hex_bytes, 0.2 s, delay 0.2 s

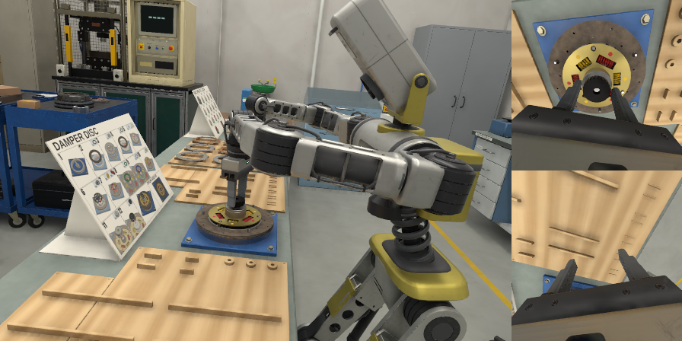R 15 353 1184, 0 100 0, 90 0 44, 77. L -22 368 906, 0 100 0, -38 0 -93, 55. Base. Camera 457, 2 30 95, 100 -8 0

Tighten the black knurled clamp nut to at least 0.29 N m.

8008008008008008004DD7FB7FC7F88047F82A1815800800800
